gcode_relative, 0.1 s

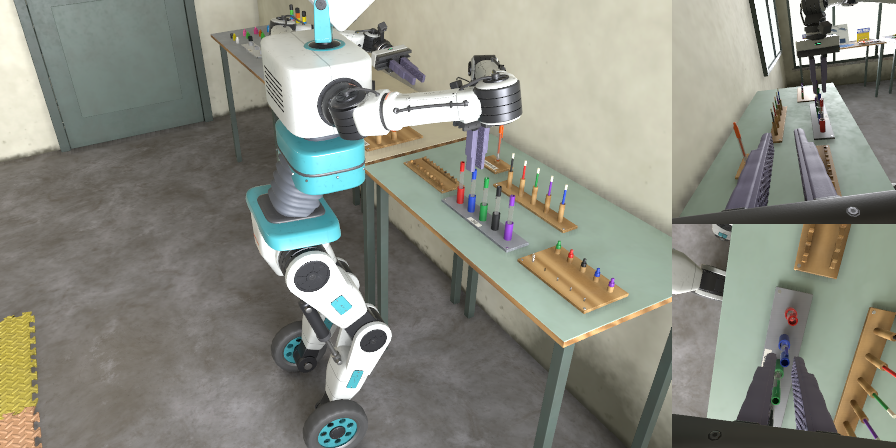R 409 -178 149, 0 0 -100, 99 16 0, 20. L 448 250 243, 20 -95 -24, -98 -21 0, 26. Base. Camera -386 -1405 890, 26 80 -54, 94 -34 -4

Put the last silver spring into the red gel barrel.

T1 G91 G1 X0.5 Y-4.5 Z7.0
